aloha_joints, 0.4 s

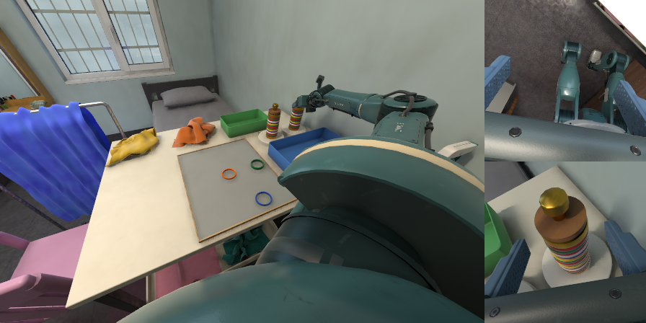R joints 80 97 -92 60 -104 24 25, 369 -869 172, 57 -63 -52, -74 -67 1, 80. L joints -18 136 45 112 136 -89 47, 351 225 343, 0 0 -100, 0 -100 0, 110. Torso joints 353. Base. Head -50 41. Camera 84 -65 489, 49 -58 -65, -76 -65 0
[-0.320, 2.369, 0.789, 1.953, 2.380, -1.549, 0.822, 1.00, 1.398, 1.700, -1.612, 1.045, -1.821, 0.411, 0.428, 0.73, 0.353, 0.000, 0.000, 0.000, -0.868, 0.711]

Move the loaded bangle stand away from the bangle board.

[-0.319, 2.369, 0.789, 1.953, 2.380, -1.549, 0.821, 1.00, 1.500, 1.944, -1.504, 1.429, -2.017, 0.636, 0.554, 0.73, 0.353, 0.000, 0.000, 0.000, -0.866, 0.711]
